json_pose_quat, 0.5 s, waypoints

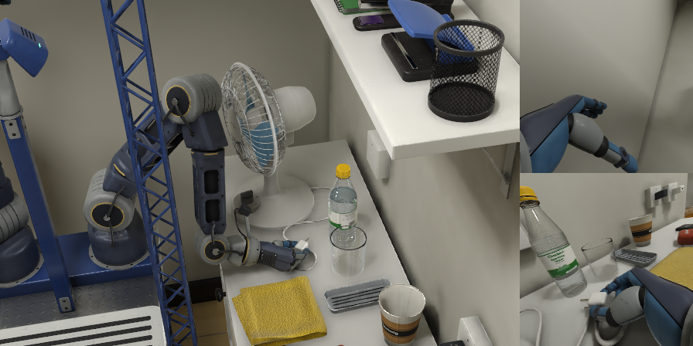R 19 -551 25, 56 -70 -43, -79 -61 -5, 11, tips 13 22 104, 13 54 105, 5 37 54, -8 36 48. L 543 65 451, -19 -97 -15, -89 24 -40, 81, tips 13 10 103, 18 -89 104, 3 -89 105, -11 -90 102. Camera -1268 -312 1255, 79 -10 -61, -16 -98 -6
{"right": {"position": [0.019, -0.551, 0.025], "rotation": [0.217, 0.754, -0.387, 0.486], "gripper": 0.011, "thumb": [0.013, 0.022, 0.104], "index": [0.013, 0.054, 0.105], "middle": [0.005, 0.037, 0.054], "ring": [-0.008, 0.036, 0.048]}, "left": {"position": [0.543, 0.065, 0.451], "rotation": [0.408, 0.349, -0.671, 0.510], "gripper": 0.081, "thumb": [0.013, 0.010, 0.103], "index": [0.018, -0.089, 0.104], "middle": [0.003, -0.089, 0.105], "ring": [-0.011, -0.090, 0.102]}}

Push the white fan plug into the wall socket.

{"right": {"position": [0.019, -0.550, 0.054], "gripper": 0.000, "thumb": [0.016, 0.053, 0.091], "index": [0.018, 0.026, 0.092], "ring": [-0.008, 0.037, 0.047]}}
